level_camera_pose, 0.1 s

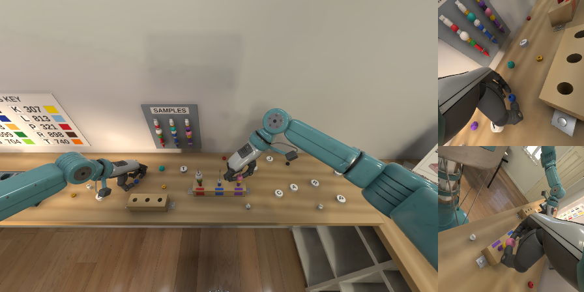R 65 472 320, 0 100 0, -94 0 -34, 7, tips 17 31 106, 18 62 108, 6 45 62. L -308 550 357, 0 100 0, -50 0 -86, 15, tips 18 -26 107, 17 -68 108, 6 -44 74. Base. Head 0 45. Camera 548, 0 71 71, 100 0 0
R516618330500600500406500466007t500500500i500500500m500500500 L423637339500600500450500414015t500500500i500500500m500500500 B500500500 E500500

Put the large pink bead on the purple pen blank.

R516618330500600500406500466005t500501499i501497499 L423638339500600500450500414008t500495500i500505500
